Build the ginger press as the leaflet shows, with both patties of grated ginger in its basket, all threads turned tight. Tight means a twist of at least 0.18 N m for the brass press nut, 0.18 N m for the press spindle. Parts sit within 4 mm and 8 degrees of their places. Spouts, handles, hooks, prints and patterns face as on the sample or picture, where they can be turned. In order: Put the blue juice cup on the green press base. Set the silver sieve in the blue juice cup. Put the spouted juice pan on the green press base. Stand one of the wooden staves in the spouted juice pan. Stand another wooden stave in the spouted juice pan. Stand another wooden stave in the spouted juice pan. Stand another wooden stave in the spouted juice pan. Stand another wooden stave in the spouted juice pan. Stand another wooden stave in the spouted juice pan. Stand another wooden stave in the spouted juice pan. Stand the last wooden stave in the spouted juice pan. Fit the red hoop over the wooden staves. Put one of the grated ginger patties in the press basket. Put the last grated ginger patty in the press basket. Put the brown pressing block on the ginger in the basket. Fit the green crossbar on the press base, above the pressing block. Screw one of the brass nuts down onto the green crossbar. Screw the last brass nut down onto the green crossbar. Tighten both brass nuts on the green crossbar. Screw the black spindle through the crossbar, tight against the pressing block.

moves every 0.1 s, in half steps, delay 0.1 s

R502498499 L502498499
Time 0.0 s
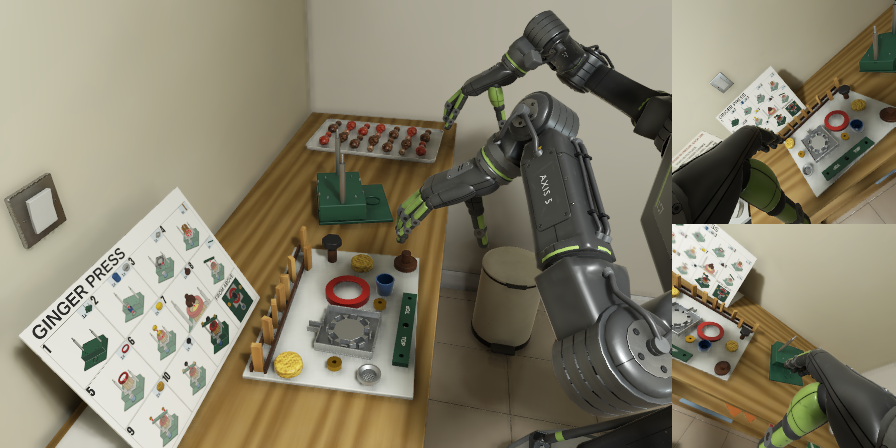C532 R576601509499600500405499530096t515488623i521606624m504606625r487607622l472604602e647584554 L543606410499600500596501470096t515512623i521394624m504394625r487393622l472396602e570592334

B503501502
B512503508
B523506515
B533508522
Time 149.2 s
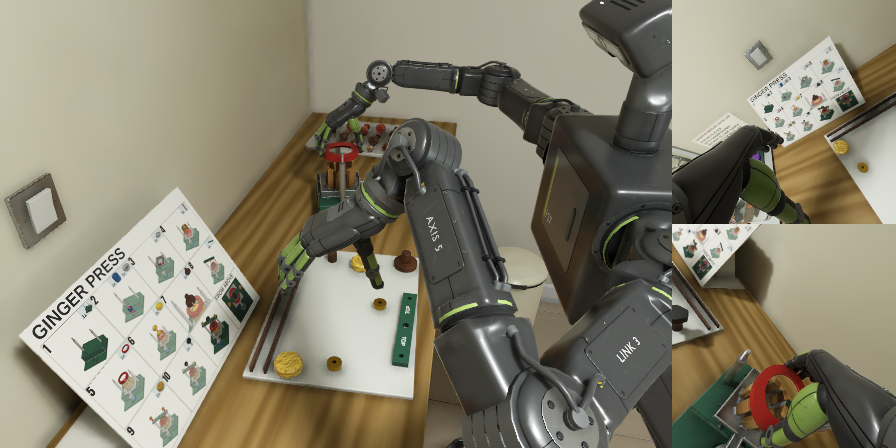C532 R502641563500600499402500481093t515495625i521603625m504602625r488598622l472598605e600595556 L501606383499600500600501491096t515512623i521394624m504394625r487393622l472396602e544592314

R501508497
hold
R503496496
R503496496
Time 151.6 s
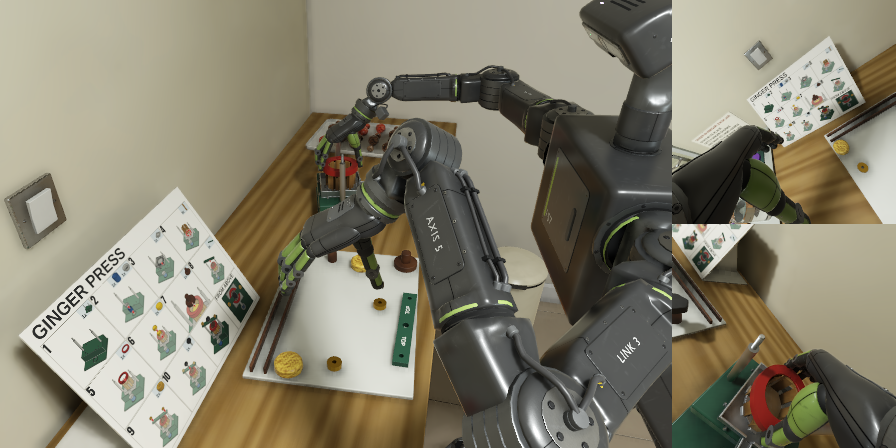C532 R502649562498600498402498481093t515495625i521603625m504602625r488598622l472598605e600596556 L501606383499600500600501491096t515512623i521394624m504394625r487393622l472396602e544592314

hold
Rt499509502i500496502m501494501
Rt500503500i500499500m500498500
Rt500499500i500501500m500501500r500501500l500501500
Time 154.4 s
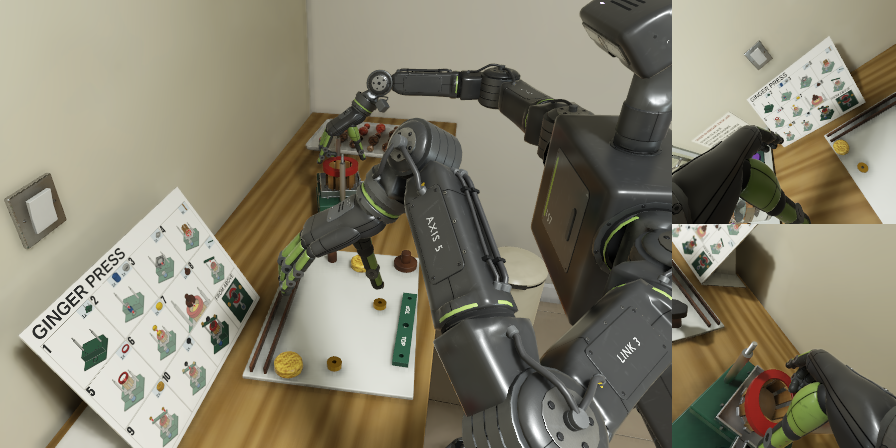C532 R502644563498600498402498481075t515487623i516606624m505548592r489546597l477555600e600595556 L501606383499600500600501491096t515512623i521394624m504394625r487393622l472396602e544592315

Rr500494471l502484461
Rm500499493r501499493l500499484
Rr500500498l500500495
R501492497t500511501i500489501r501500498l501500497
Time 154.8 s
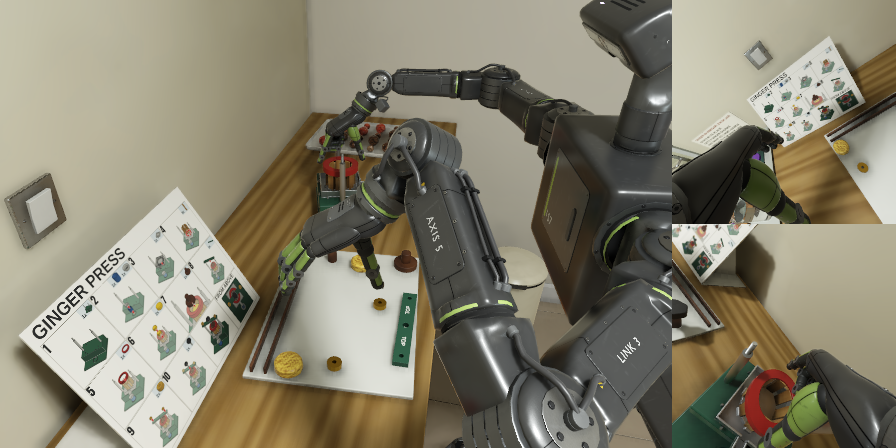C532 R502644563498600498402498481072t515488623i515605624m506544575r490540569l478538562e600595556 L501606383499600500600501491096t515512623i521394624m504394625r487393622l472396602e544592315

R500482496t500516501i500484501
R500466487t500515501i500485501r500500498
R498452474500498500500t500510500i500494500
R498448452500494500500i500495500e499486498
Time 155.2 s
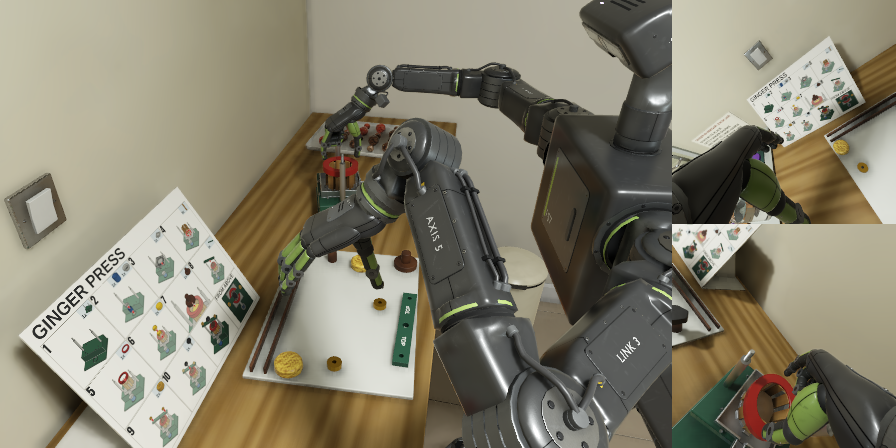C532 R501638560498600498402498480047t516504625i515589625m506544574r490540566l479539560e600595556 L501606383499600500600501491096t515512623i521394624m504394625r487393622l472396602e544592315

R498458420500492500500t500505500i500493500e499488498
R498474395500490500500t500501500i500499500e496492497
R500494381502488499500i500500501e490496498
R497502376500488500500i500502500
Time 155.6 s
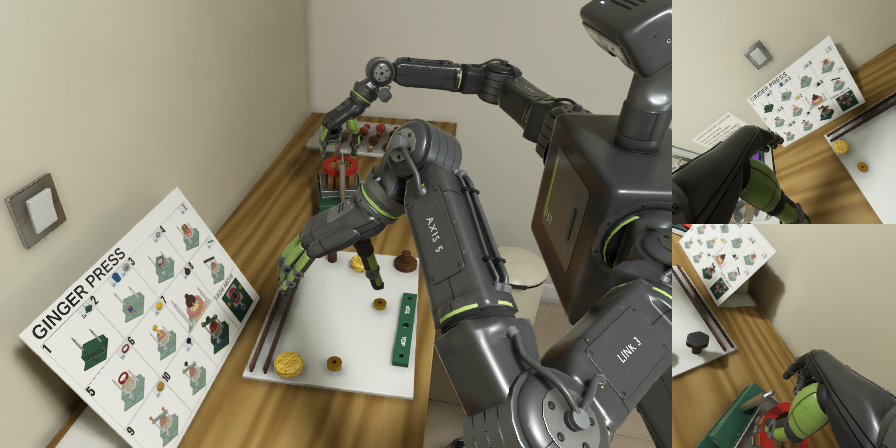C532 R501633539498600499404498473042t516508624i515586625m506544574r490540566l479539560e599592556 L501606383499600500600501491096t515512623i521394624m504394625r487393622l472396602e544592314

R496510377500488500500
R494516377500488500500
R493520376500488500500
R492520378500488500500e444494483
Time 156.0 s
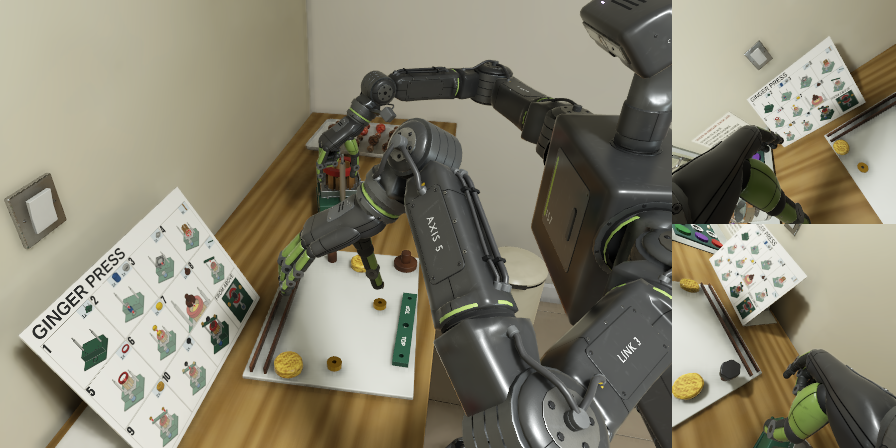C532 R499637513499600499407498464043t515507624i515586625m506544574r490540566l479539560e591593554 L501606383499600500600501491096t515512623i521394624m504394625r487393622l472396602e544592315

R492520378500488500500
R489522378498488501500
R486524379498488501500
R484526380500490500500
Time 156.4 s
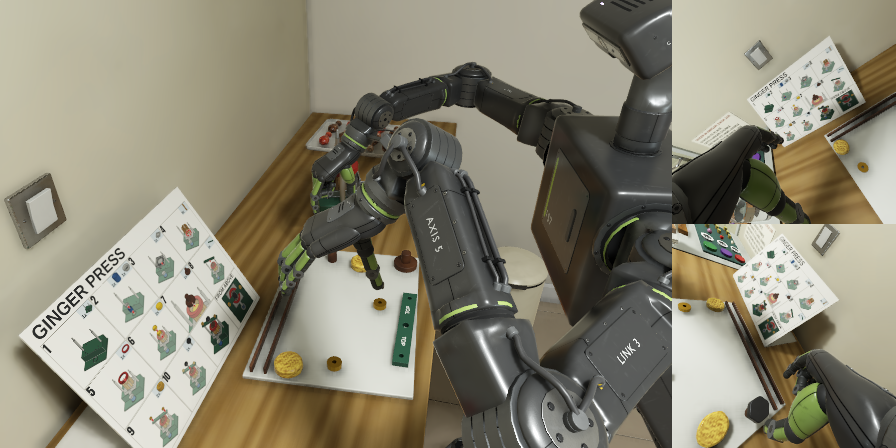C532 R497642486499600499410498456043t515507624i515586625m506544574r490540566l479539560e576593548 L501606383499600500600501491096t515512623i521394624m504394625r487393622l472396602e544592315

R483526383500490500500e416502449
R481528384500488500500
R479528383501488502500
R477532384501488502500
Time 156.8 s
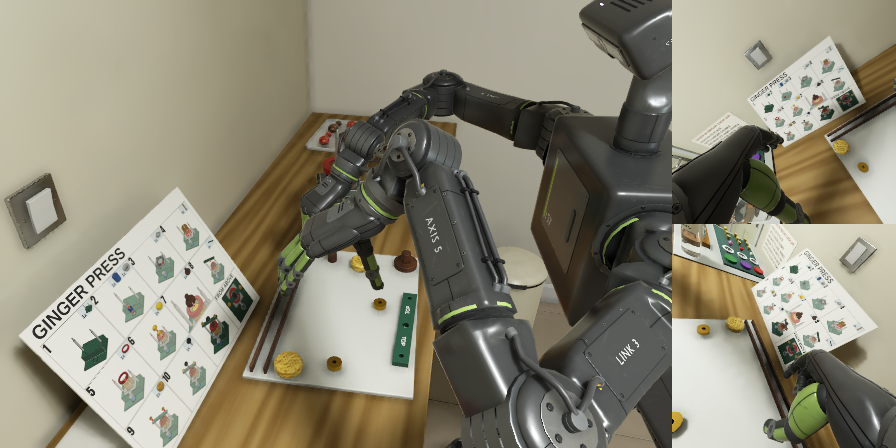C532 R492649460499600499414499448043t515507624i515586625m506544574r490540566l479539560e558594535 L501606383499600500600501491096t515512623i521394624m504394625r487393622l472396602e544592315

R475534385500488500500
R474536387498490501500e434520415
R473536388499490503500e440516407
R471538394501490502500
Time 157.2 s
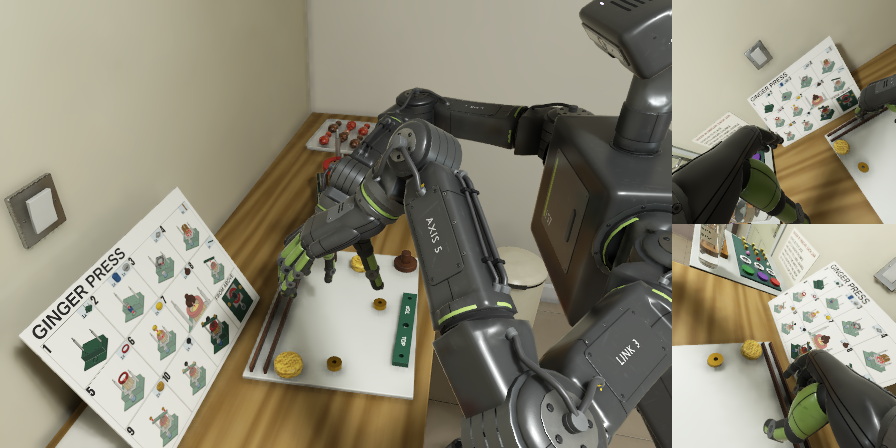C532 R486657434499600499419499441043t515507624i515586625m506544574r490540566l479539560e543598516 L501606383499600500600501491096t515512623i521394624m504394625r487393622l472396602e544592315

R471538398500490500500
R473534411498492501500
R475534429499494503500
R480524452499494503500
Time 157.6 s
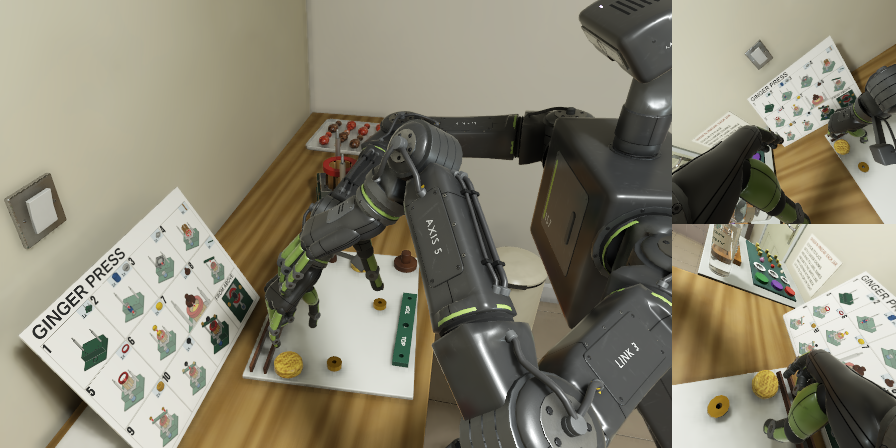C532 R480666414500600500423500436043t515507624i515586625m506544574r490540566l479539560e536605496 L501606382499600500600501491096t515512623i521394624m504394625r487393622l472396602e544592315

R488514472
R495506487
R501502497
hold
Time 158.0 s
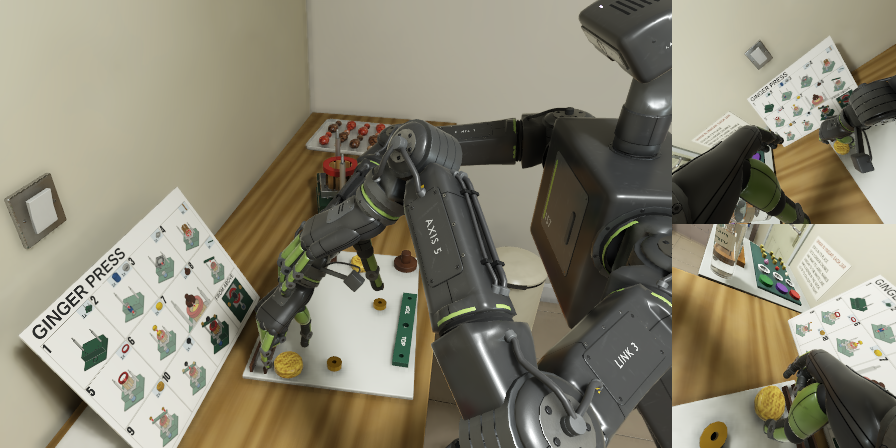C532 R478668409499600499424499435043t515507624i515586625m506544574r490540566l479539560e535607491 L501606383499600500600501491096t515512623i521394624m504394625r487393622l472396602e544592315

R502498504500500500500
hold
hold
hold
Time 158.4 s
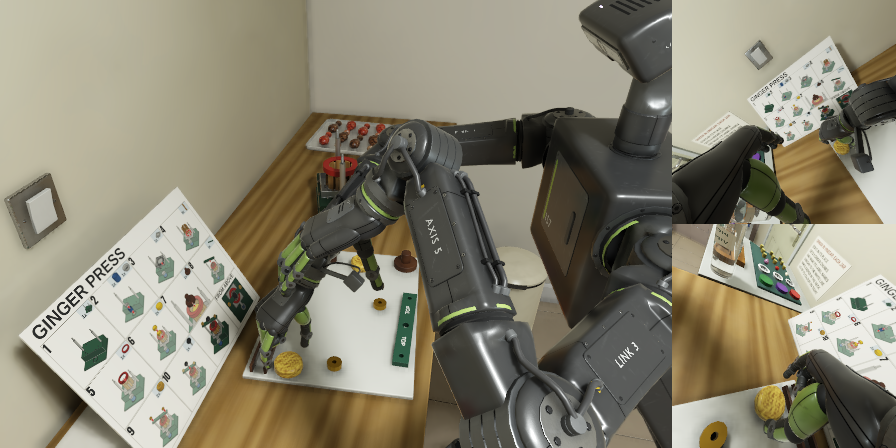C532 R478668409499600499424499435043t515507624i515586625m506544574r490540566l479539560e535607491 L501606383499600500600501491096t515512623i521394624m504394625r487393622l472396602e544592315

hold
R503498505
hold
hold
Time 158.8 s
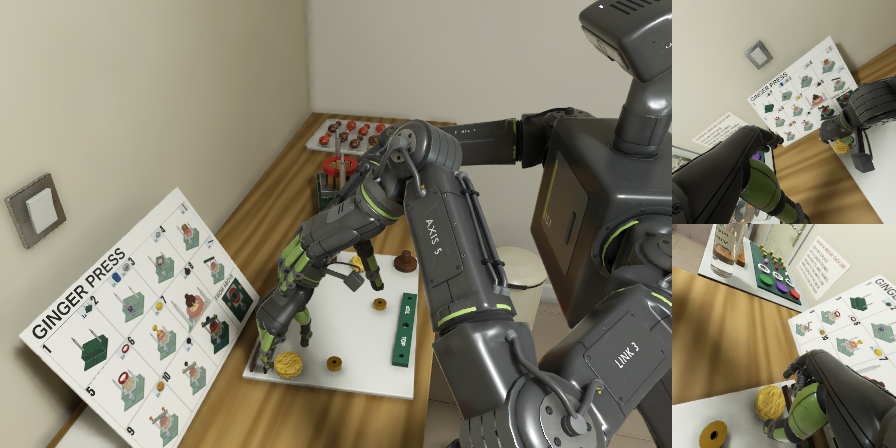C532 R478668410499600499424499435043t515507624i515586625m506544574r490540566l479539560e535607492 L501606383499600500600501491096t515512623i521394624m504394625r487393622l472396602e544592315

hold
R504504503e500496496 Le500492496
R506512504
R506520504499498498500
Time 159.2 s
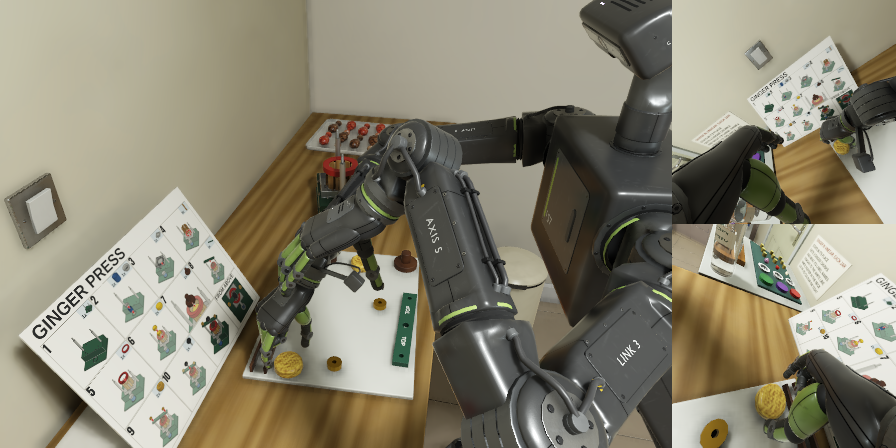C532 R479669410499600499424499435043t515507624i515586625m506544574r490540566l479539560e535607492 L501605383499600500600501491096t515512623i521394624m504394625r487393622l472396602e545591314

R506528504t500504500i500495500
R504518503
R504514503
Rt500504500i500496500m500500499r500500499
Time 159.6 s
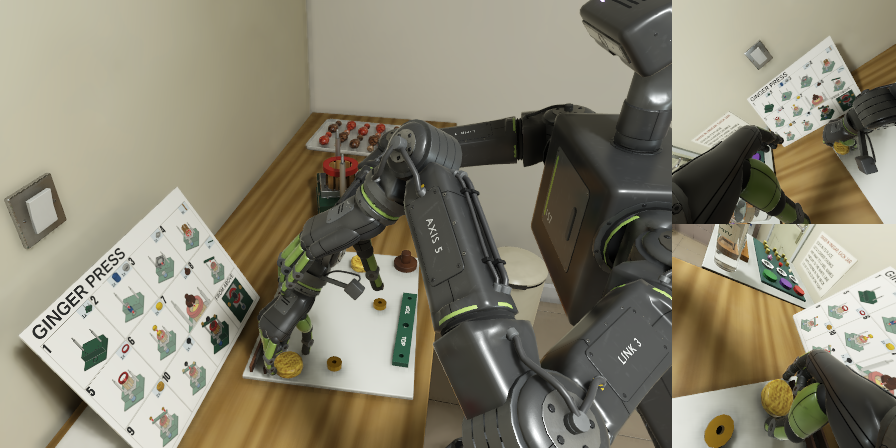C532 R479675410501600499425500434037t515511624i515582625m506544574r490540566l479539560e536610491 L501606383499600500600501491096t515512623i521394624m504394625r487393622l472396602e545591314

R503500501t500501500i499500500m501500500r500501500
Rt500503500i500496500m500500499r500500499
Rt500506500i501493500m500500497r500500497l500500498
Ri501492499r500500497
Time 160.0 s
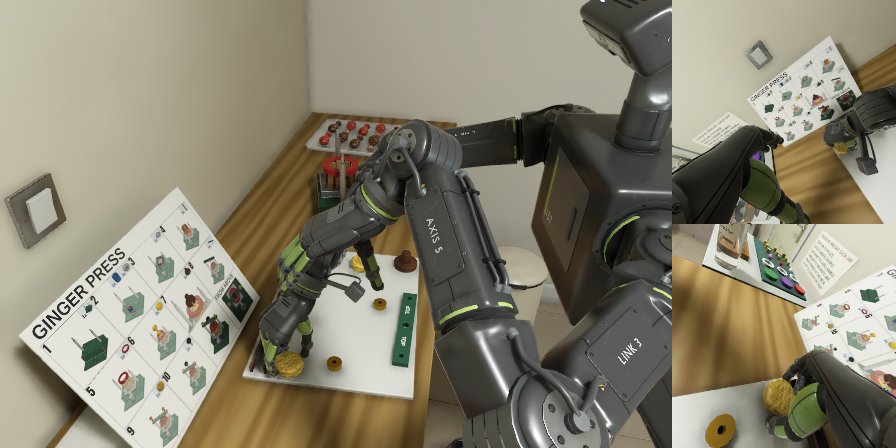C532 R479675410500600499425500434033t515514625i515579625m506544573r490540565l479539559e536610491 L501606383499600500600501491096t515512623i521394624m504394625r487393622l472396602e545591314

Rt500501500i500499500m500500501r500500501l500500501
Rt500505499i500496499m500500501r500500501l500500501
Rt500507499i500494500m500500498r500501498l500501498
Rt500508499i500492499r500500497l501500497
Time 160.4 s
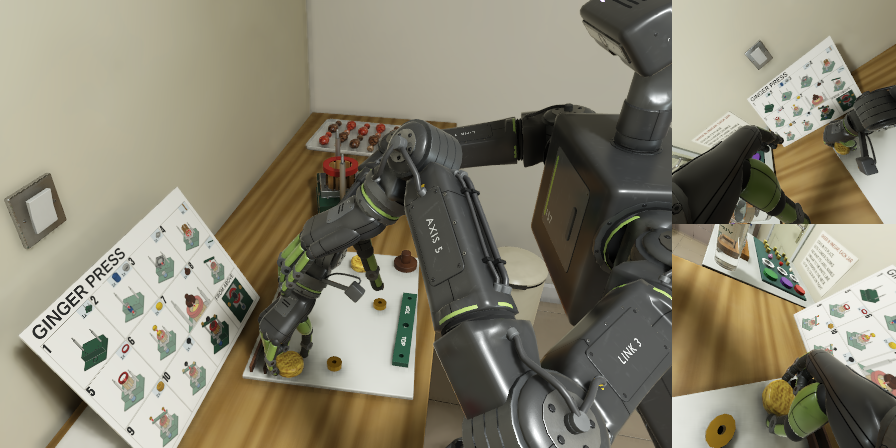C532 R479675410500600499425500434031t515515624i515578625m506544572r490540564l479539559e536610491 L501606383499600500600501491096t515512623i521394624m504394625r487393622l472396602e545591314

Rr500500497l501501497
Ri501492499m500500497r500500497l501501498
Rm500500497l500500498
Rr500500497l500500498
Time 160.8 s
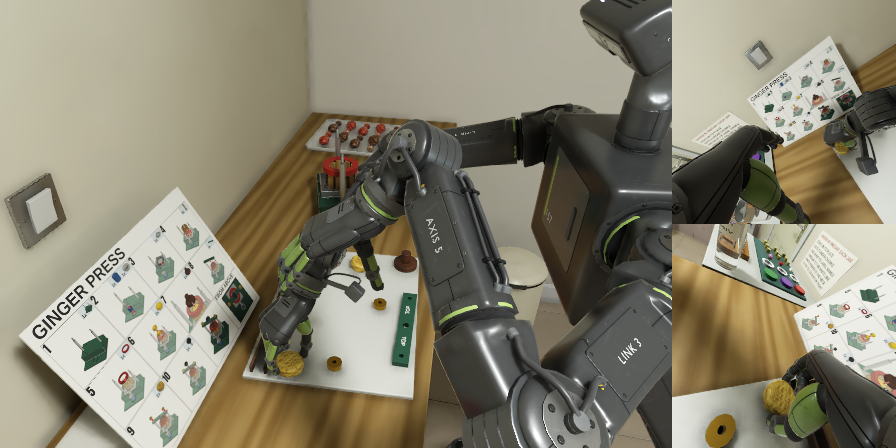C532 R479675410500600499425500434031t515515624i515577625m506544568r490541560l479540555e536610491 L501606383499600500600501491096t515512623i521394624m504394625r487393622l472396602e545591314

Rt501508499m500500497r500501498l500500498
R501492502
R501482502
R504470512r499501499l500501499
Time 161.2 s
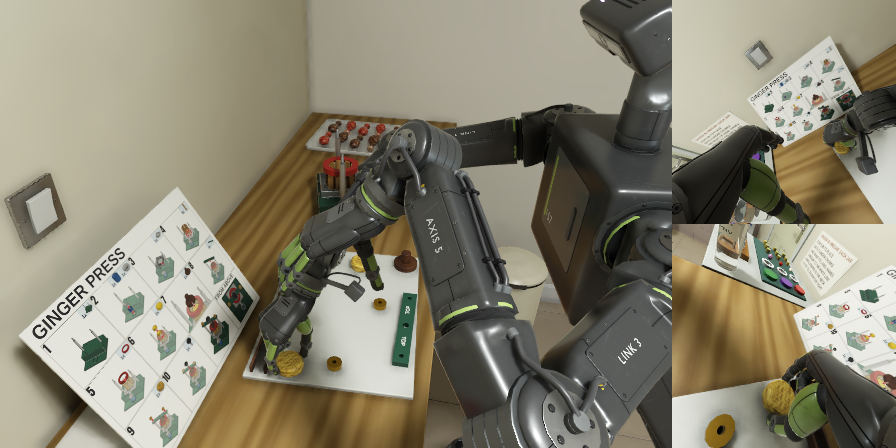C532 R479674410500600499425500434030t516515624i515577625m506544565r490541558l479540553e536609491 L501606383499600500600501491096t515512623i521394624m504394625r487393622l472396602e545591314

R509460527
R516452550
R523448576
R529450597e527464589
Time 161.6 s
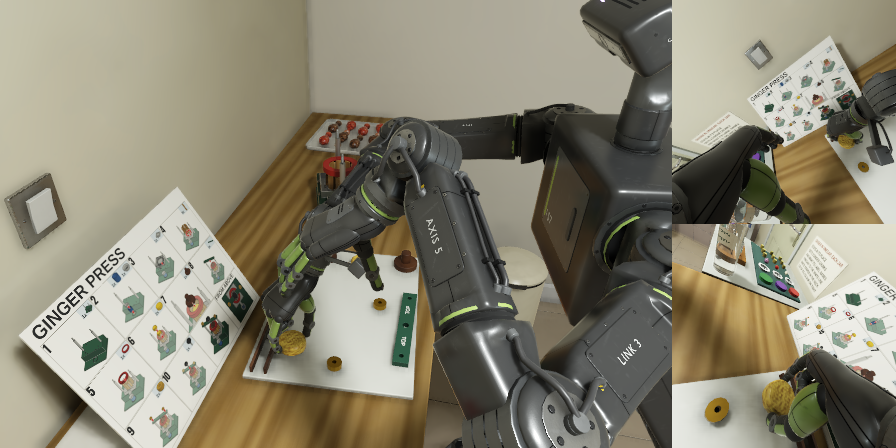C532 R482664421500600499425499434030t516515624i515577625m506544565r490542558l478541552e538604503 L501606383499600500600501491096t515512623i521394624m504394625r487393622l472396602e545591314

R534452606
R538454611
R539456612
R542460613
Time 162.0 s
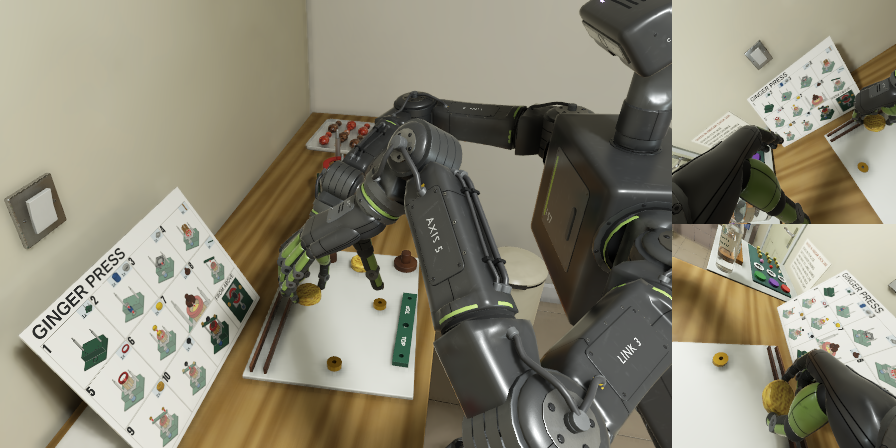C532 R489654444500600499425499434030t516515624i515577625m506544565r490542558l478541552e549598525 L501606383499600500600501491096t515512623i521394624m504394625r487393622l472396602e545591314

R542462613e574476584
R542464613
R544466612
R544466612
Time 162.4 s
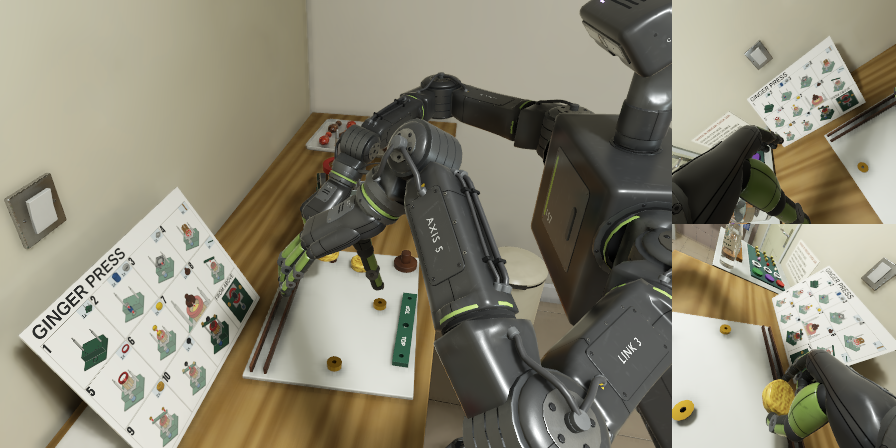C532 R497647469500600499425499434030t516515624i515577625m506544565r490542558l478541552e566594542 L501606383499600500600501491096t515512623i521394624m504394625r487393622l472396602e545591314

R543466615
R540468614
R540470614e589492533
R539470612e583492527
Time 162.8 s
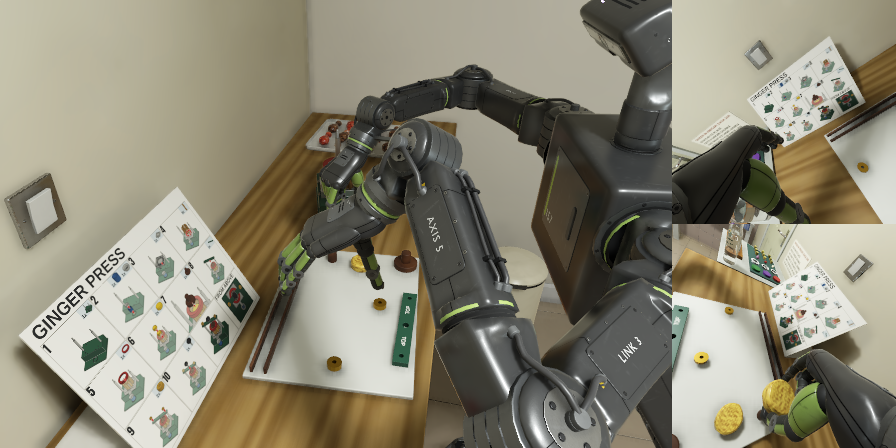C532 R506640495500600499425499434030t516515624i515577625m506544565r490542558l478541552e587593553 L501606383499600500600501491096t515512623i521394624m504394625r487393622l472396602e545591314

R537472613e575498520
R535474617e565502514
R533476618e556500508
R528478616e543498505
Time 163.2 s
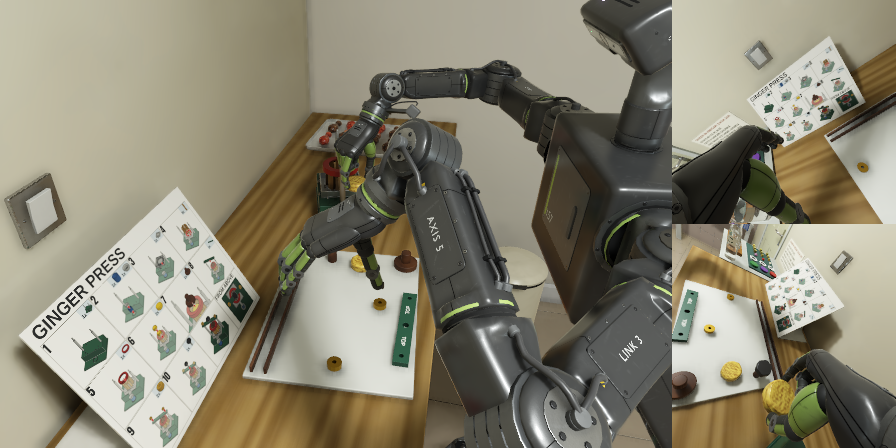C532 R513635520500600499425499434030t516515624i515577625m506544565r490542558l478541552e603593556 L501606383499600500600501491096t515512623i521394624m504394625r487393622l472396602e545591314

R522480619500498500500
R513486619
R504492619
R486500610
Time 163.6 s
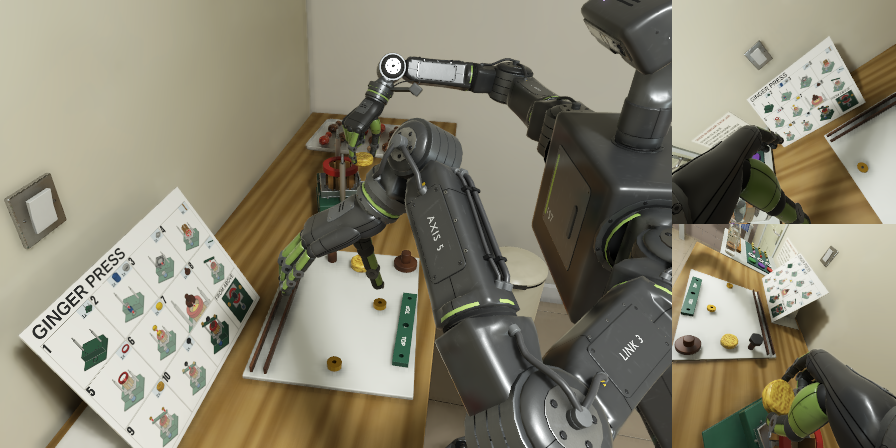C532 R516632547500600498425499434030t516515624i515577625m506544565r490542558l478541552e606593557 L501606383499600500600501491096t515512623i521394624m504394625r487393622l472396602e545591314

R468512592
R452522565
R445528537e424500483 Le501500502
R452526515
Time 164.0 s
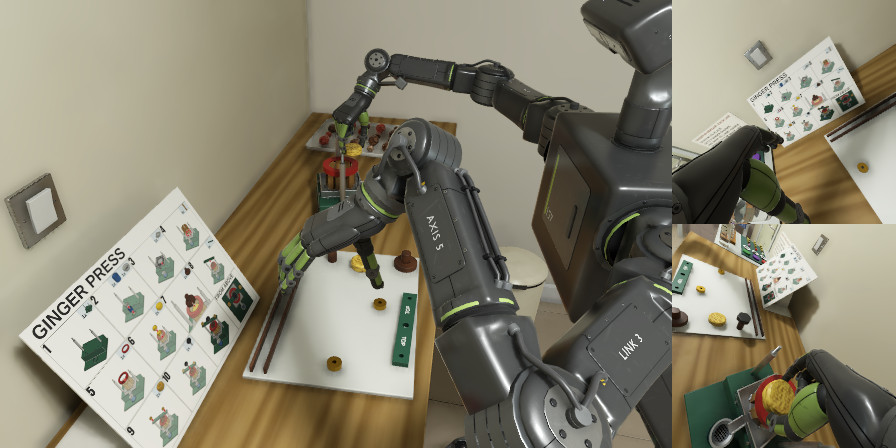C532 R507637563500600498425499433030t516515624i515577625m506544565r490542558l478541552e591593554 L501606383499600500600501491096t515512623i521394624m504394625r487393622l472396602e545591314

R468516503
R485508497
R494500496503500501500
hold
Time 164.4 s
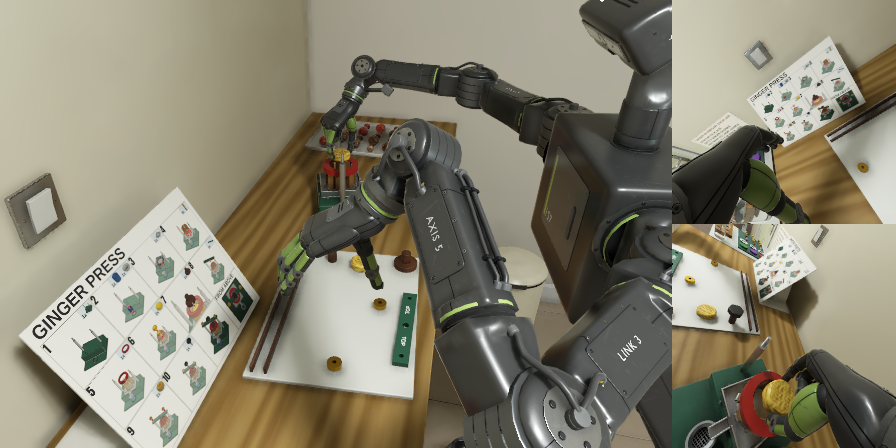C532 R502640564500600499425499433030t516515624i515577625m506544565r490542558l478541552e585594552 L501606383499600500600501491096t515512623i521394624m504394625r487393622l472396602e545591314

R501496497
hold
hold
hold
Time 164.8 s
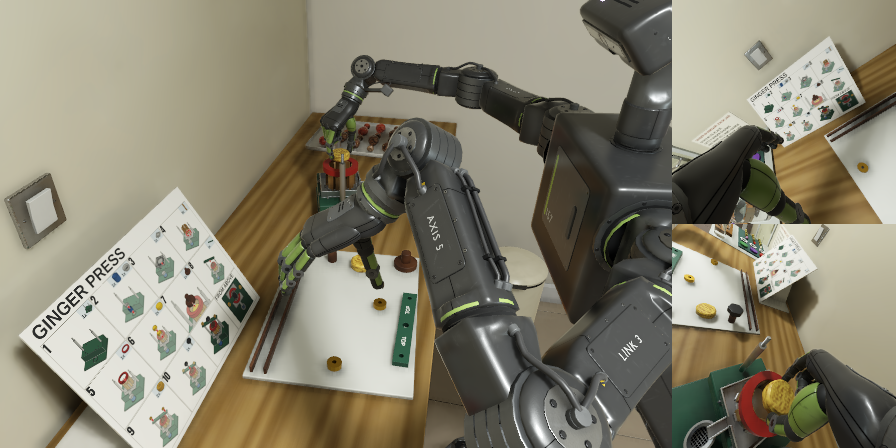C532 R501640564500600499425500433030t516515624i515577625m506544565r490542558l478541552e585594552 L501606383499600500600501491096t515512623i521394624m504394625r487393622l472396602e545591314

R502496495
R501494493
hold
R503496496
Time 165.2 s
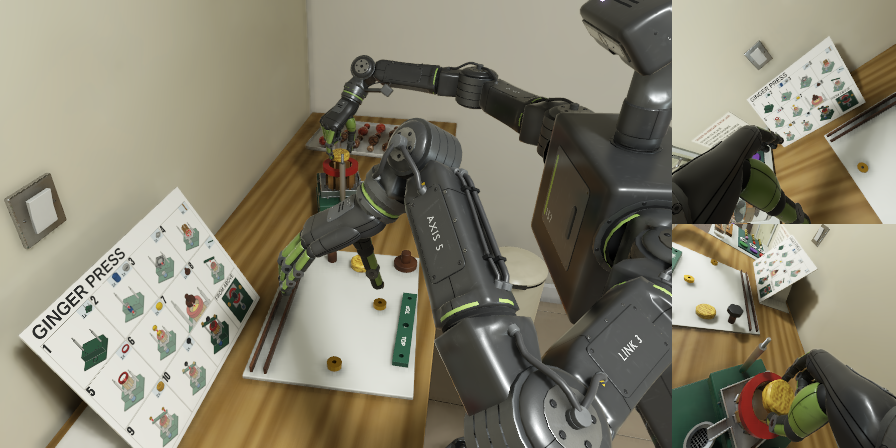C532 R501640563500600499425500433030t516515624i515577625m506544565r490542558l478541552e585594552 L501606383499600500600501491096t515512623i521394624m504394625r487393622l472396602e545591314

hold
hold
R503502496502500504500
R504508496504500504500
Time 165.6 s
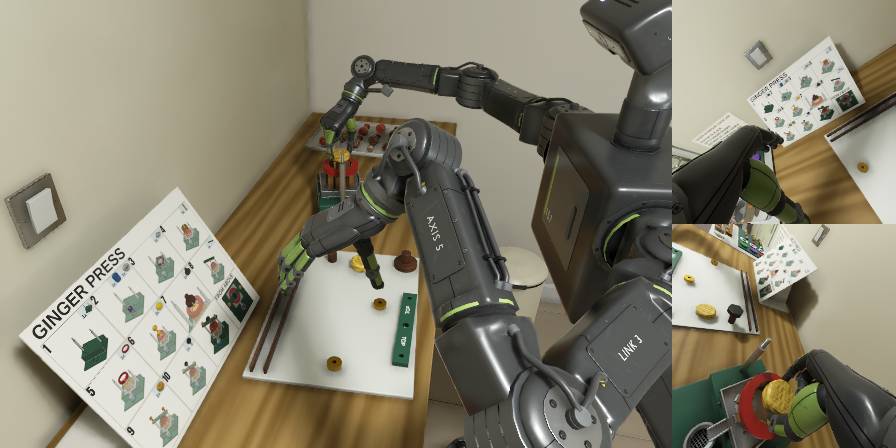C532 R501641563499600500425499433030t516515624i515577625m506544565r490542558l478541552e586594553 L501606383499600500600501491096t515512623i521394624m504394625r487393622l472396602e545591314

R506508495504500504500
R505508497
R504508498
R501506497
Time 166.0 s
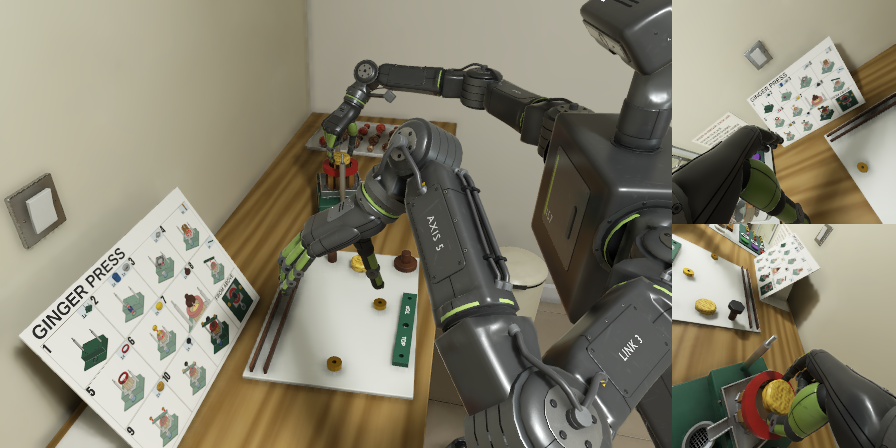C532 R502643563497600502425499433030t516515624i515577625m506544565r490542558l478541552e588595553 L501606383499600500600501491096t515512623i521394624m504394625r487393622l472396602e545591314

R501506497
R503506496
R504502498
hold
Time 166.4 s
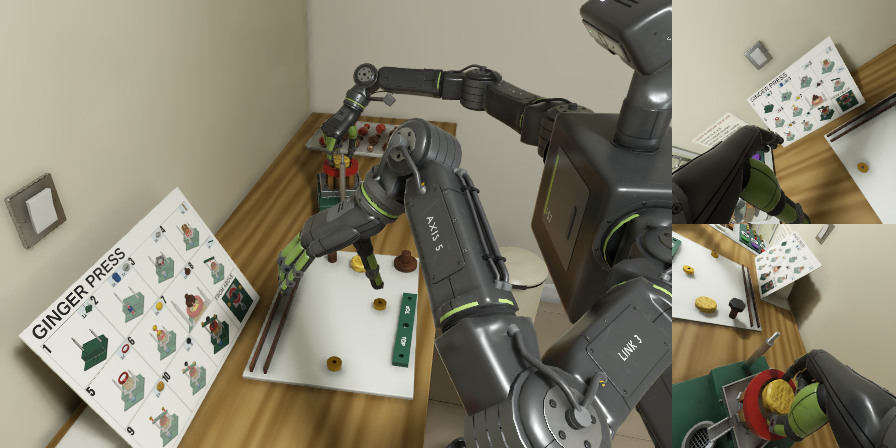C532 R502645563497600502425499433030t516515624i515577625m506544565r490542558l478541552e588596553 L501606383499600500600501491096t515512623i521394624m504394625r487393622l472396602e545591314

hold
hold
Rt499504500i500495500
Rt500501500i500499500
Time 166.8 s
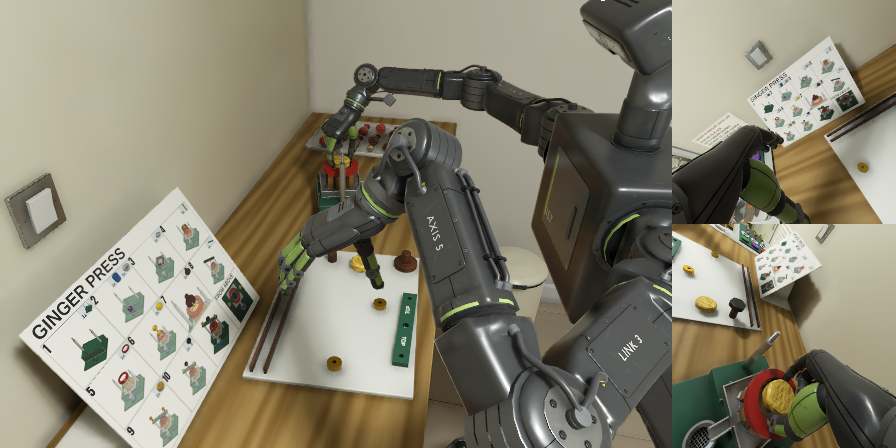C532 R502645563497600502425499433030t516515624i515577625m506544565r490542558l478541552e588596553 L501606383499600500600501491096t515512623i521394624m504394625r487393622l472396602e545591314

Rt500498500i500502500
Rt500496500i500504500
Rt500495500i500506500m500500501r500500501l500500501
Rm500499505r500499504l500500503
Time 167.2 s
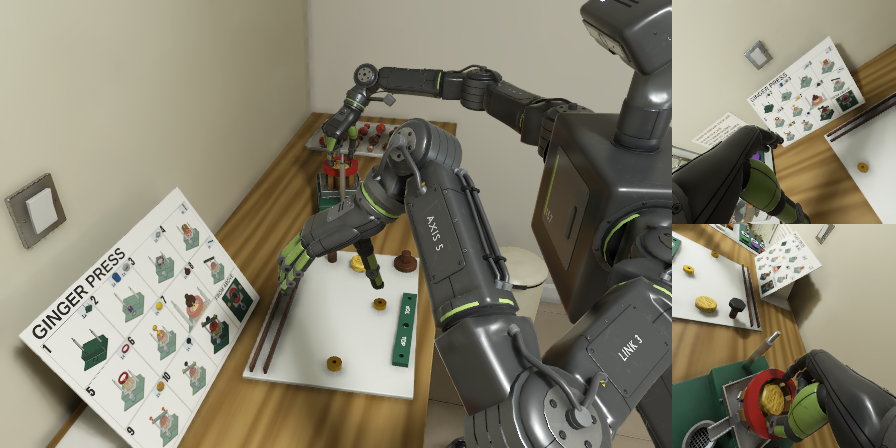C532 R502645563497600502425499433036t515512624i515581625m506544565r490542558l478541552e588596553 L501606383499600500600501491096t515512623i521394624m504394625r487393622l472396602e545591314

Rt500498500m500500506l500499503
R501498497m500500506r500500504l500499503
R501496497m500500505r500501503
R503490496r500500502l501500502
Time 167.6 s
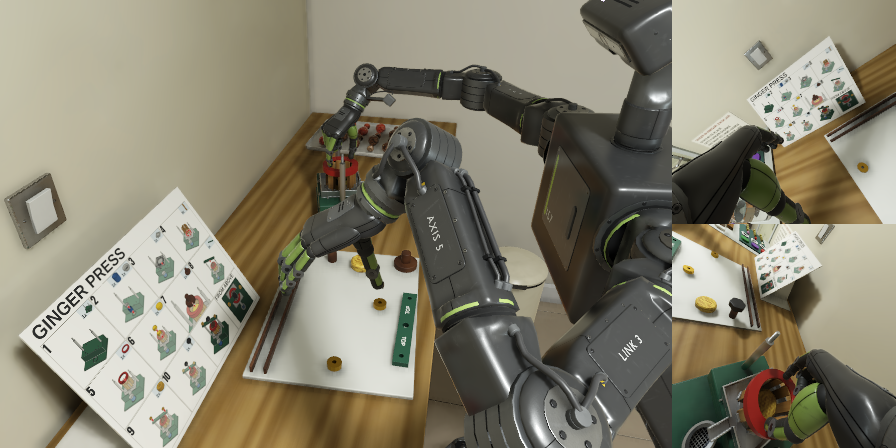C532 R502645563497600502425499433039t515509624i515584625m506544572r490541563l478540556e588596553 L501606383499600500600501491096t515512623i521394624m504394625r487393622l472396602e545591314

R503480496r500500502
R502468499l501500502
R502464499r500500502
R501470497
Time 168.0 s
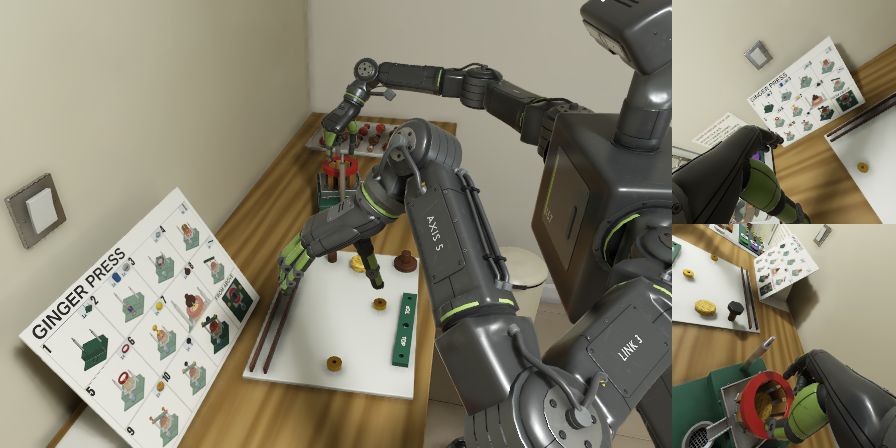C532 R502640563497600502425499433039t515509624i515584625m506543574r490541565l479540558e588594553 L501606383499600500600501491096t515512623i521394624m504394625r487393622l472396602e545591314

R503482496r500499501l500499501
R501490497
hold
hold
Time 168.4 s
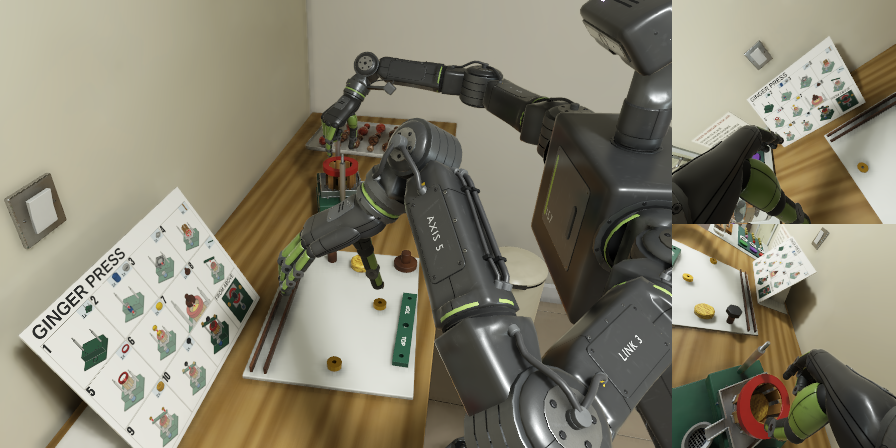C532 R502637563497600502425499433039t515509624i515584625m506543574r490541566l478539559e588594553 L501606383499600500600501491096t515512623i521394624m504394625r487393622l472396602e545591314

hold
R507498501503500496500t500491500i500510500
R511496504505500493500t500480499i500517499
R513496507510500488500i500517499
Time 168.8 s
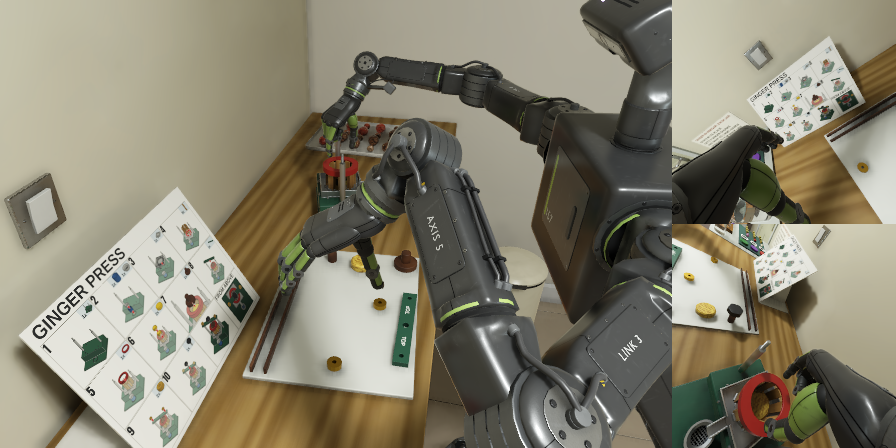C532 R503638563500600503425502433052t515501625i515593626m506543574r490540566l478539559e588593553 L501606383499600500600501491096t515512623i521394624m504394625r487393622l472396602e545591314

R513496509512500485500i500511499
R516496510513500482500
R516498510513500482500
R517498512513500482500
